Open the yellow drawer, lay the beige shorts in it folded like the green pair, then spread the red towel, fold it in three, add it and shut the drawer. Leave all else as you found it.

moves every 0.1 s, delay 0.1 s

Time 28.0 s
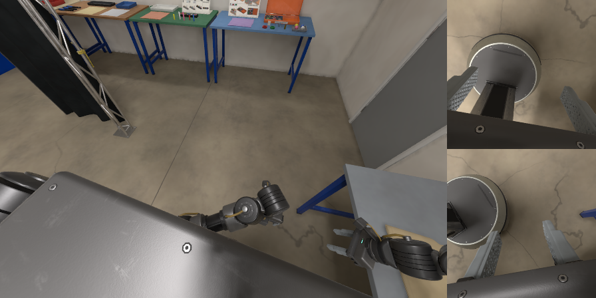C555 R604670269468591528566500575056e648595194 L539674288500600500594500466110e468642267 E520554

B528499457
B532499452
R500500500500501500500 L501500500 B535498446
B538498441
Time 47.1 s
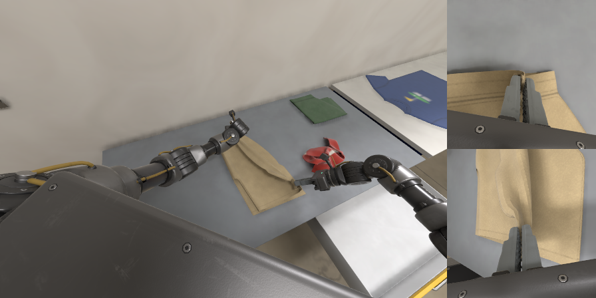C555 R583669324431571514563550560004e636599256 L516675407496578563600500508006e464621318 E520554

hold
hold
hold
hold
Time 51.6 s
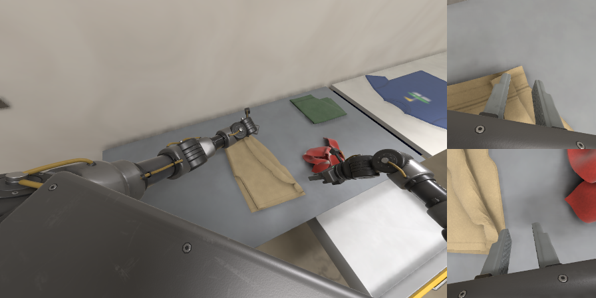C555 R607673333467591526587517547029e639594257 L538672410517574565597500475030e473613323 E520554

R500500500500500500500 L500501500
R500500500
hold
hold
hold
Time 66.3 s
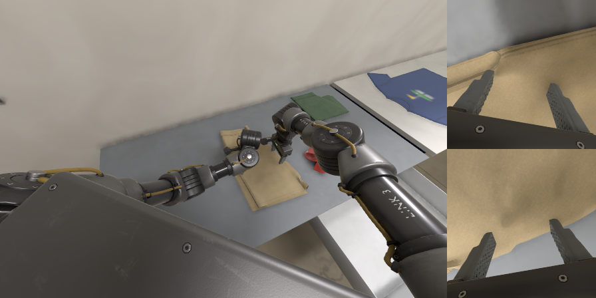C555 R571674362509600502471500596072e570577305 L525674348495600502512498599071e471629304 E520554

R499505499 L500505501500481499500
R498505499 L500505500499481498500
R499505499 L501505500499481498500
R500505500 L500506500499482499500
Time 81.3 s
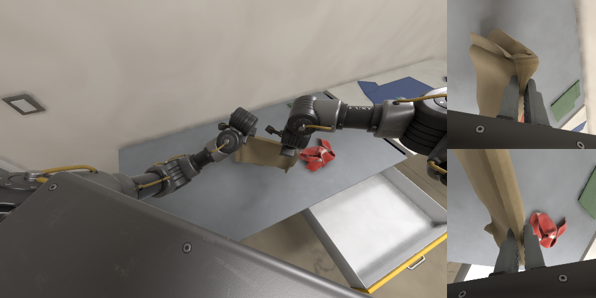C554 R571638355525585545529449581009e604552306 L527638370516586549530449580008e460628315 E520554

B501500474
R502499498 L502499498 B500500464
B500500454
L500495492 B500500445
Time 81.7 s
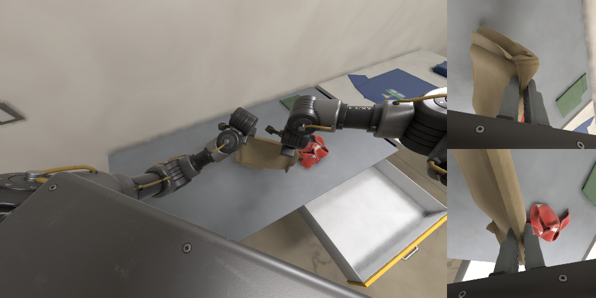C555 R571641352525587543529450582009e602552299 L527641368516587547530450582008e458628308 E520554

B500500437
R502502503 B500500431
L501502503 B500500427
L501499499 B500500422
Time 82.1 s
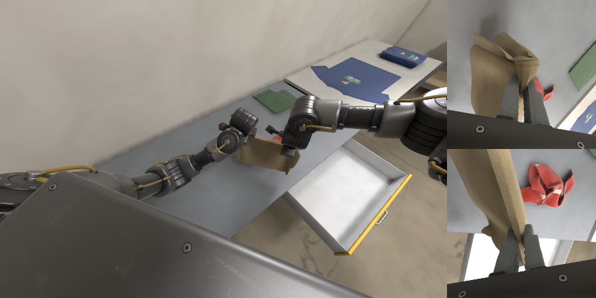C555 R571640353525586544529450581009e603552302 L527640369516586548530450581008e459628311 E520554

B500500419
B500500420
B500500421
R499500501500501500500 B500500425
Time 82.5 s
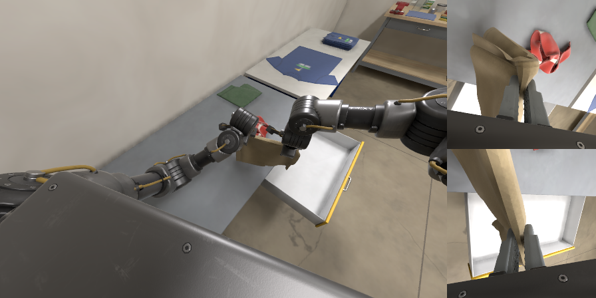C555 R571640353525586544529450581009e603552302 L527640369515586548530450581008e458628312 E520554

B500500428
B500500434
B500500440
B500500449
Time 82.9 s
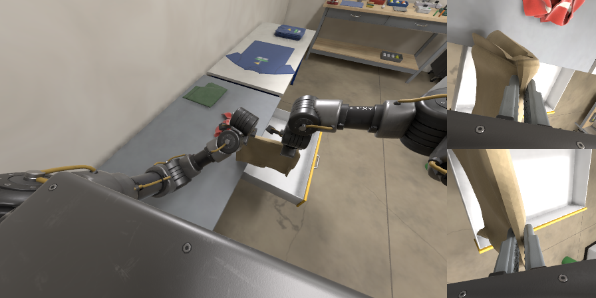C555 R571640353525586544530450581009e603552301 L527640369515586548530450581008e459628311 E520554

B500500459
R498500501 L497500501 B500500469
R497500501 B500500480
B500500490
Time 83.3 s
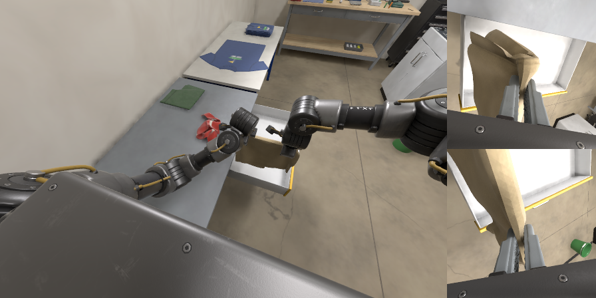C555 R571640353525586544530450581009e602552302 L527640369515586548530450581008e458628311 E520554

R498499500 L498499500 B503500498
B510500501
B519500501
B527500500
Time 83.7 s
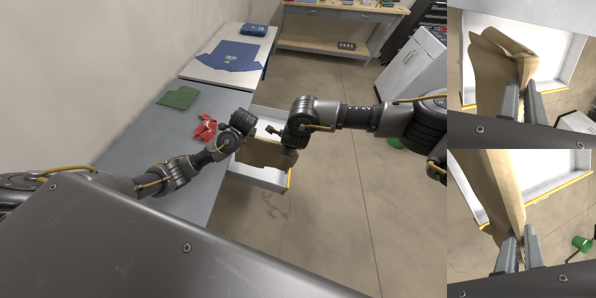C555 R571640354525586544530449581009e603552303 L527640369516586548530449581008e459628312 E520554

B535500500
B542500500
B549500500
B554500500
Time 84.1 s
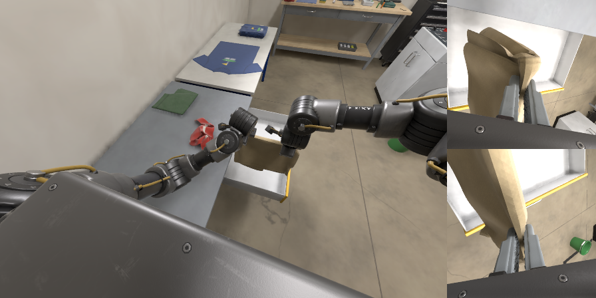C555 R570640353525586544530450581009e602552302 L527640369516586548530450581008e458628311 E520554

B559500500
B563500500
B566500500
B567500500
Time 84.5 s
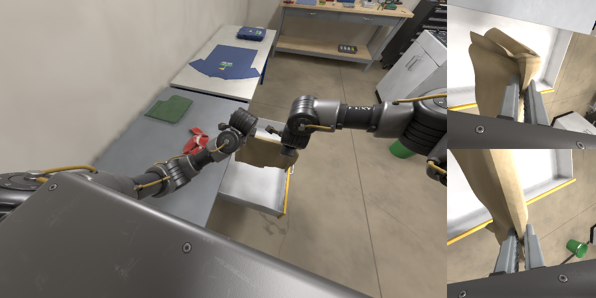C555 R571640353525586544530450581009e603552302 L527640369516586548530450581008e458628312 E520554

B569500500
B569500500
B568500500
R500500500500499500500 B565500500
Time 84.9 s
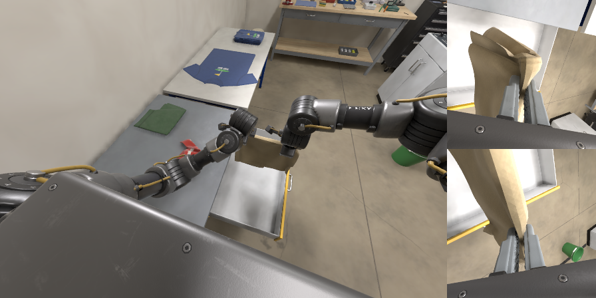C555 R571640353525586544530450581009e602552302 L527640369516586548530450581008e458628311 E520554

B562500500
B558500500
B553500500
B546500500
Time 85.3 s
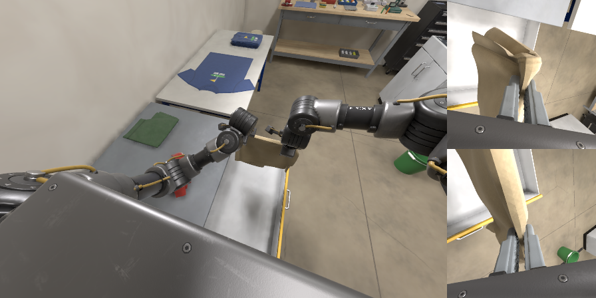C555 R570640353525586544529450582009e602552301 L527640369515586548530450581008e458628310 E520554

B540500500
B531500500
B524500500
B516500500
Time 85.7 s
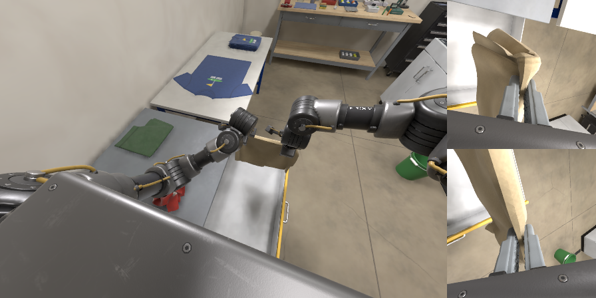C555 R570641353525586544529450582009e602552300 L526640369515587548530450581008e458628310 E520554

B507500500
hold
hold
hold
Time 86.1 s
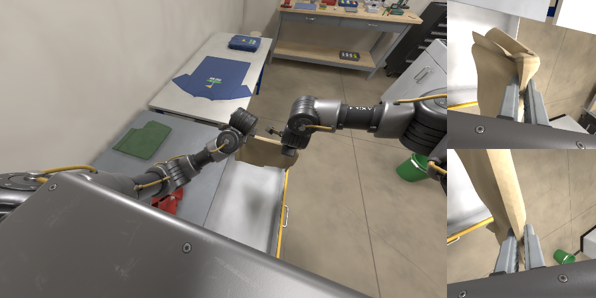C555 R570640353525586544529450582009e602552301 L527640369515587548530450581008e458628310 E520554

hold
hold
hold
hold
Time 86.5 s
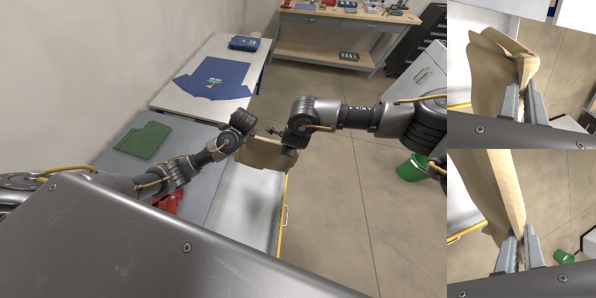C555 R570640353525586544529450581009e603552301 L527640369516586548530450581008e458628311 E520554

hold
hold
hold
hold
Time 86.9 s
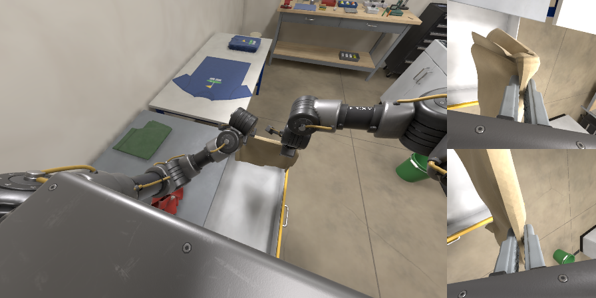C555 R570640353525586544529450581009e603552302 L527640369516586548530450581008e458628311 E520554

hold
hold
hold
hold
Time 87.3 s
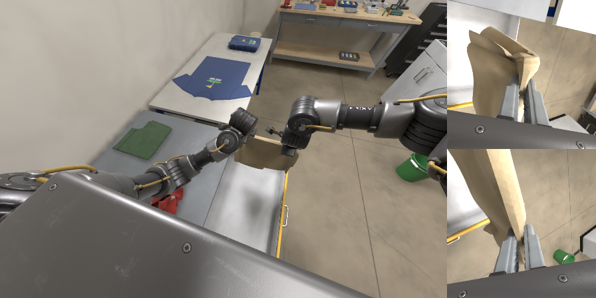C555 R570640353525586544529450581009e603552301 L527640369516586548530450581008e458628311 E520554

hold
hold
hold
hold
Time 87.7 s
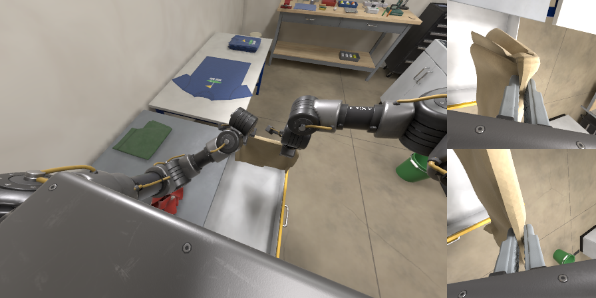C555 R570640353525586544529450581009e603552302 L527640369516586548530450581008e458628311 E520554

hold
hold
hold
hold
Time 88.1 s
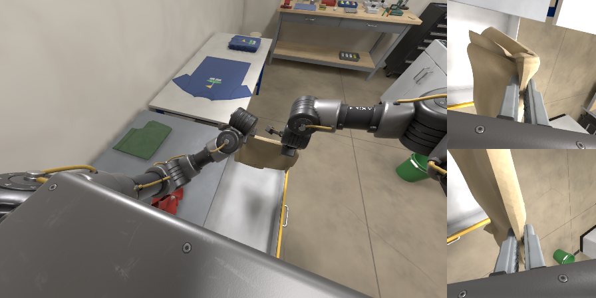C555 R570640353525586544529450581009e603552302 L527640369516586548530450581008e458628311 E520554

hold
hold
hold
hold
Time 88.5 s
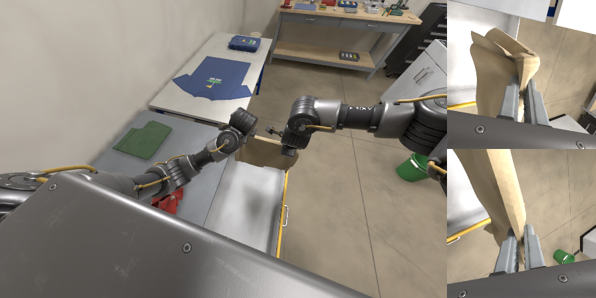C555 R570640353525586544529450581009e603552302 L527640369516586548530450581008e458628311 E520554

hold
hold
hold
hold
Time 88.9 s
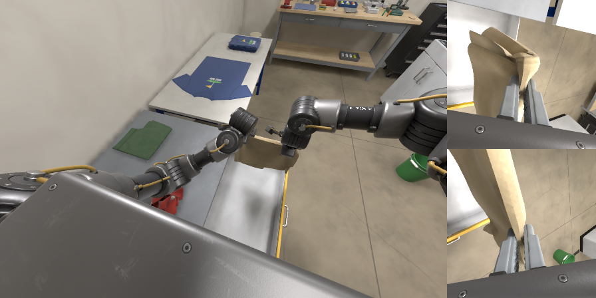C555 R570640353525586544529450581009e603552302 L527640369516586548530450581008e458628311 E520554

hold
hold
hold
hold
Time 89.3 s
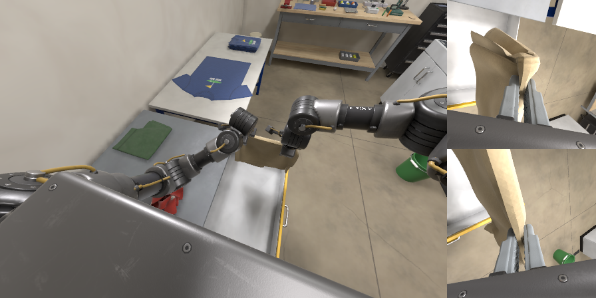C555 R570640353525586544529450581009e603552302 L527640369516586548530450581008e458628311 E520554

hold
hold
hold
hold
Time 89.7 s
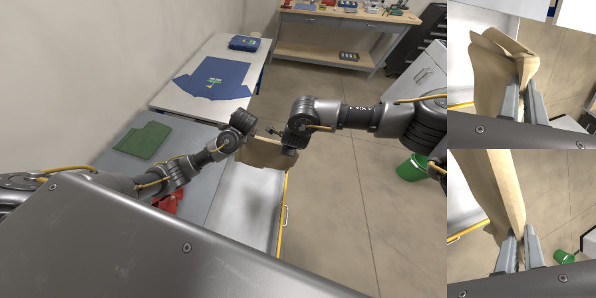C555 R570640353525586544529450581009e603552302 L527640369516586548530450581008e458628311 E520554

hold
hold
hold
R500500500 L500500500
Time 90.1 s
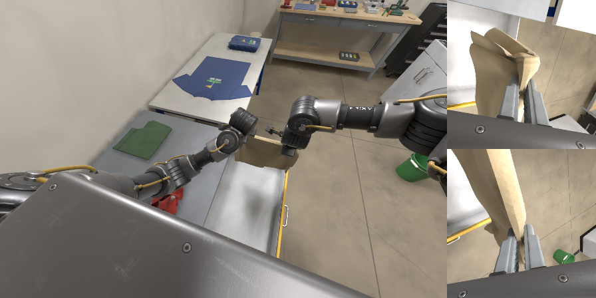C555 R570640353525586544529450581009e603552302 L527640369516586548530450581008e458628311 E520554

R500505500e500505500 L500505500e500505500
R500512499e500513500 L500512499e500513500
R500520499e500520500 L500520499e500520500
R500526500e500525500 L500525500e499523499
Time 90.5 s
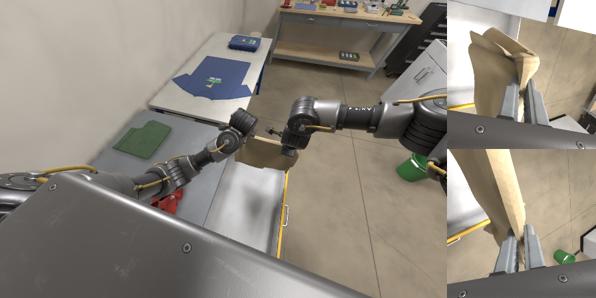C555 R571641353525586544529450581009e603553302 L527640369516586548530450581008e458628311 E520554

R500527500e500526500 L500527500e499524498
R500524500e500524500 L500524500e500523499
R500522499e500522500 L499522499e500522500
R500520499e500521500 L499519499e500521501
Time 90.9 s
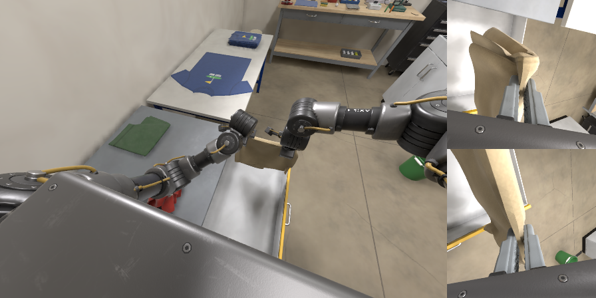C555 R570642353525586544529450581009e603554301 L527642369515586548530450581008e458629310 E520554

R500520499e500521500 L500520499e500521501
R500519500e500520500 L500519500e501521501
R500514500e500516500 L500514500e501519503
R500506500
